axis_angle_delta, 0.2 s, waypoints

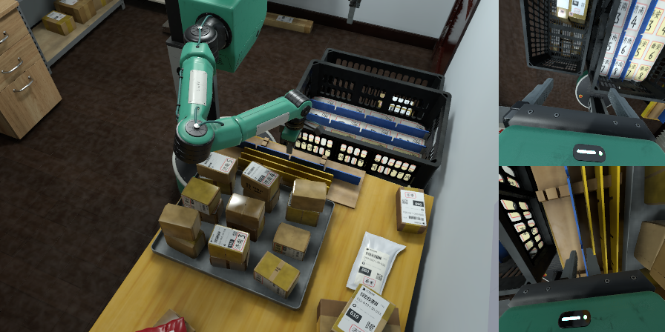R 423 -308 846, -1 -1 -100, -1 -100 1, 19. L 465 284 1046, 0 1 -100, -1 -100 -1, 110. Base. Camera 641 -1207 1916, -24 57 -79, 92 38 0

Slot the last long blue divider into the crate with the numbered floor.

right position: 0.1 -0.1 -1.3
left position: 0.0 0.0 0.0; rotation: -0.98 0.09 -0.17 0.1
base: 0.0 0.0 0.0
